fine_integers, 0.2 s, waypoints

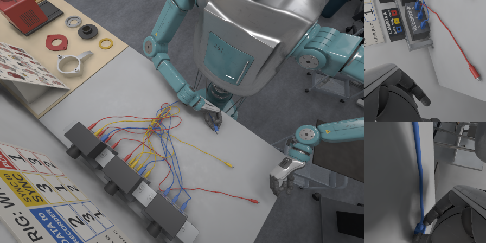R 313 127 12, 46 69 -56, -84 55 0, 0, tips 15 37 124, 16 60 125, 7 44 68. L 421 467 146, 48 69 -54, -82 57 0, 13, tips 15 -27 124, 15 -67 125, 6 -43 74. Base. Camera 658 155 809, -31 -20 -93, -63 78 4
31316,12692,1152,-10572,19531,5575,35,1520,3675,12376,1611,6039,12494,672,4382,6822,42062,46693,14573,-10164,19462,5533,1312,1494,-2703,12419,1514,-6684,12521,638,-4347,7427,0,0,0

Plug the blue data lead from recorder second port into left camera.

31315,12694,1123,-10580,19531,5566,0,1809,5832,11455,1988,3746,11506,669,4379,6616,42058,46693,14580,-10156,19476,5520,1282,1476,-2680,12426,1503,-6651,12516,626,-4341,7366,-3,-12,1
